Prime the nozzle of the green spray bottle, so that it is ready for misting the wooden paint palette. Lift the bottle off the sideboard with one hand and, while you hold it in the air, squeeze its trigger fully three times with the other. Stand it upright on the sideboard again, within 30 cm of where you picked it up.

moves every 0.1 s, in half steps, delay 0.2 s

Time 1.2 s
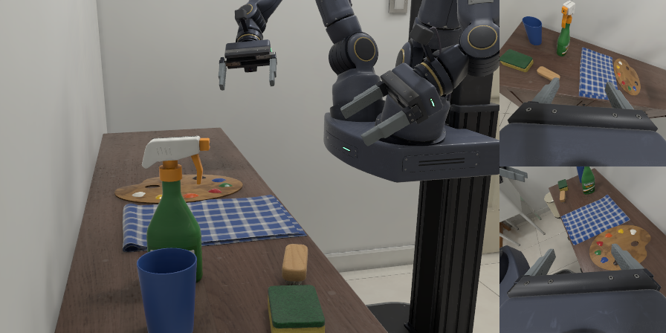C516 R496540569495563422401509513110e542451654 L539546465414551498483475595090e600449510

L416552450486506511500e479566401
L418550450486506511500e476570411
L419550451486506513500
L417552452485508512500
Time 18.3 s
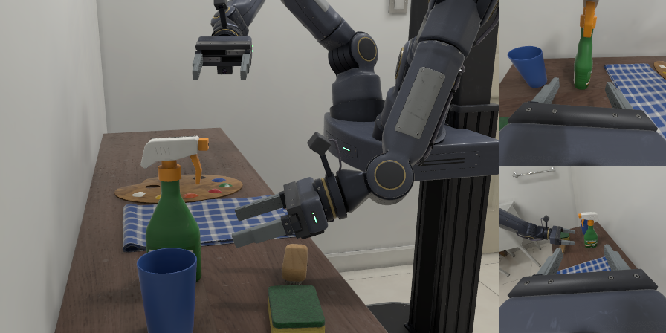C516 R484527506494537407400500507081e514468624 L494576436405531502502500600090e581492463

hold
hold
hold
hold
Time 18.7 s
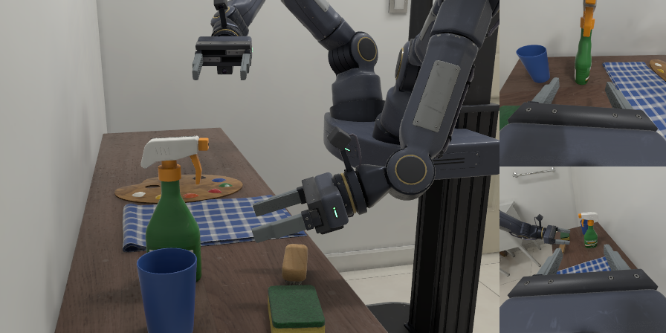C516 R484527506494537407400500507081e514468624 L500575436405531502502499600090e585489464

hold
hold
hold
hold
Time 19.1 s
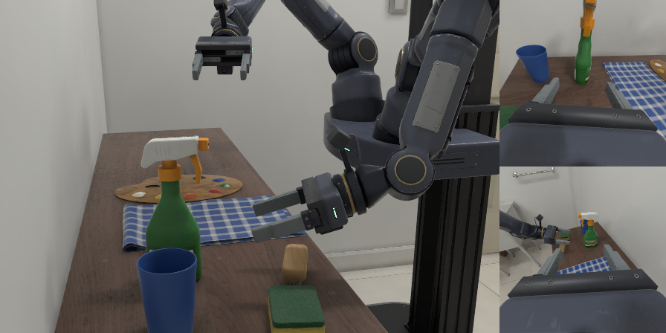C516 R484527506494537407400500507081e514468624 L499575436405531502502499600090e585490464

hold
hold
hold
hold
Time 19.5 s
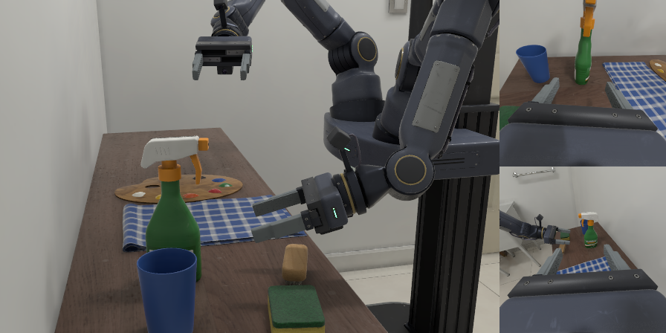C516 R484527506494537407400500507081e514468624 L499575436405531502502499600090e585490464

done
